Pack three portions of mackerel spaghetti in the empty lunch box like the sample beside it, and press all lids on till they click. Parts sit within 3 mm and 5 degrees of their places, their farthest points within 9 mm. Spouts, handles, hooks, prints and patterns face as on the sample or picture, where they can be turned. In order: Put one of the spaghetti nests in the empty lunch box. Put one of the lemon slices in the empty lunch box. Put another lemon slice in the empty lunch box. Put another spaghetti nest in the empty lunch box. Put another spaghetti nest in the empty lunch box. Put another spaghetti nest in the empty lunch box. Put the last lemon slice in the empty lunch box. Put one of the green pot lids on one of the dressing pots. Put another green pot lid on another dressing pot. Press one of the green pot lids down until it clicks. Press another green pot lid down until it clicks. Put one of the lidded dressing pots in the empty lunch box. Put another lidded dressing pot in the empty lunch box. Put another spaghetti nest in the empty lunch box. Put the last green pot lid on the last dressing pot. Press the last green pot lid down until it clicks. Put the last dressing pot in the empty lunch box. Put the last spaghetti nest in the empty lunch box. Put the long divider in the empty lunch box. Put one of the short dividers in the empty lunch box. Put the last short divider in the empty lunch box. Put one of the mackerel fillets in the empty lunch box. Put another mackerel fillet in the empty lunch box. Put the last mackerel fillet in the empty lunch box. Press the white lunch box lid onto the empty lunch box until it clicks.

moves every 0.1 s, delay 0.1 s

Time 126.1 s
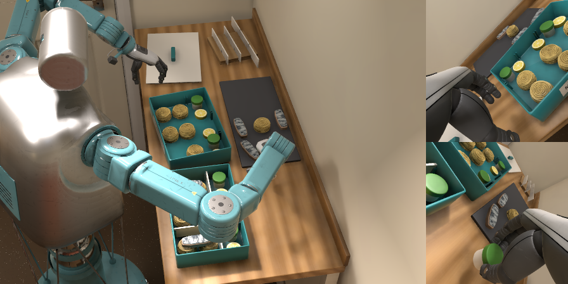C544 R542817552520598505473501596035t515523624i521572625m504573625e507766466 L449809640500600500401500486063t515492625i521414625m504414625e361746668

R462487550501494500500
R462488549500493500500
R462488550500493501500e514502540
R462488550501493501500e512499543
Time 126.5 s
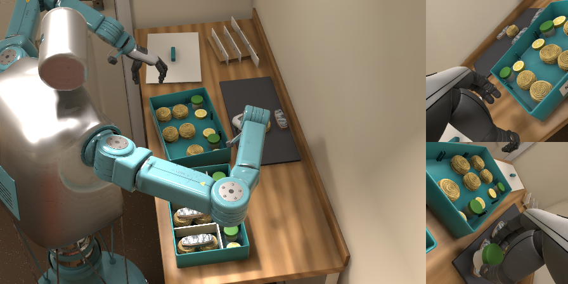C544 R526812573520598507464501593035t515523624i521572625m504573625e513768479 L449809640500600500401500486063t515492625i521414625m504414625e361746668

R462487549501493500500e510498547
R462487549500493500500e507499550
R465491546500494500500e504498549
R469496540501495500500
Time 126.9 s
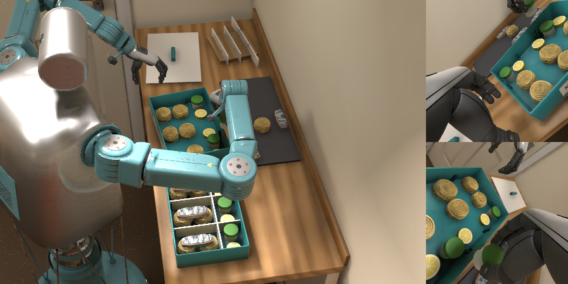C544 R509807595518598509454500589035t515523624i521572625m504573625e517767500 L449809640500600500401500486063t515492625i521414625m504414625e361746668

R475504532501495500500
R481512526500496500500
R486523519
R490531512501499500500
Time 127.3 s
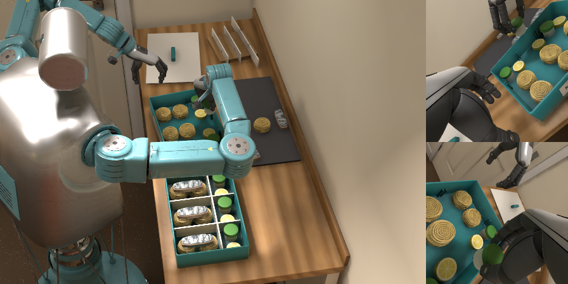C544 R498808610518598510448500586035t515523624i521572625m504573625e517768516 L449809640500600500401500486063t515492625i521414625m504414625e361746668

R495531506501499500500
R498527502
R499517500
R500507500
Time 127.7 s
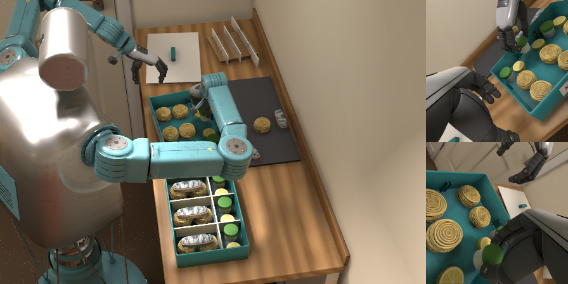C544 R495821613517598511447500585035t515523624i521572625m504573625e515775519 L449809640500600500401500486063t515492625i521414625m504414625e361746668

hold
hold
R500500500
R500506500
R501512499
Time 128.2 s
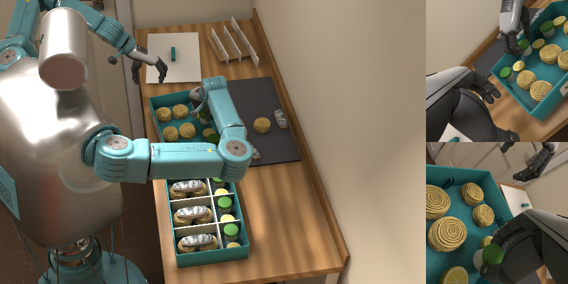C544 R495823613517598511447500585035t515523624i521572625m504573625e515776519 L449809640500600500401500486063t515492625i521414625m504414625e361746668

R501512499
R501510499
R500505500
hold
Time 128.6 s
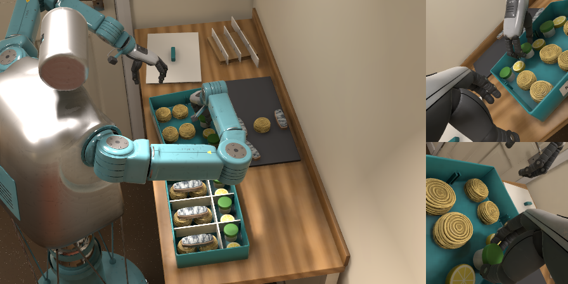C544 R495827613517598511447500585035t515523624i521572625m504573625e515778518 L449809640500600500401500486063t515492625i521414625m504414625e361746668

hold
R500500500
Rt500507499i500495499m500498500
R500501500t500502500i500498500m500499500
Rt500499500i500501500m500501500
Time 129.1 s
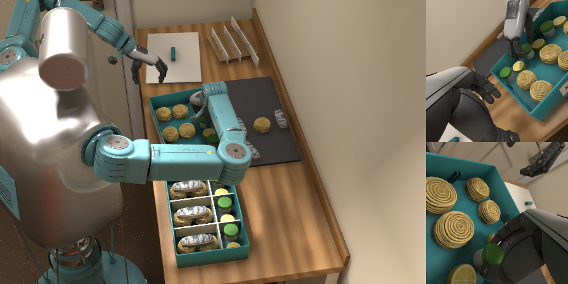C544 R495828613517598511447500585035t515523624i521572625m504573625e515778518 L449809640500600500401500486063t515492625i521414625m504414625e361746668

R500501500t500499500i500502500m500501500
R500501500t500498500i500502500m500502500
Rt500498500i500503500m500503500
R500498500t500494500i500506500m500506500
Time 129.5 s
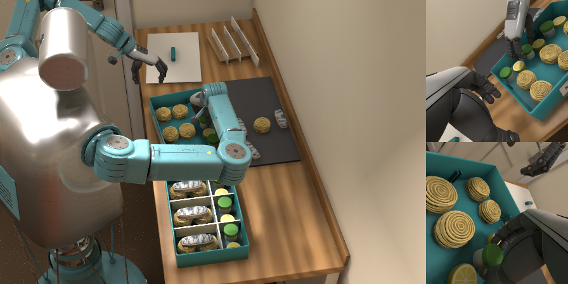C544 R495828613517598511447500585038t515521624i521573625m504575625e515779518 L449809640500600500401500486063t515492625i521414625m504414625e361746668

R501487500499501500500t500489500i500511500m500511500e502490501
R504476500499502500500t500487500i500512500m500511500e503484501
R511471500498506500500
R519472500496511501500
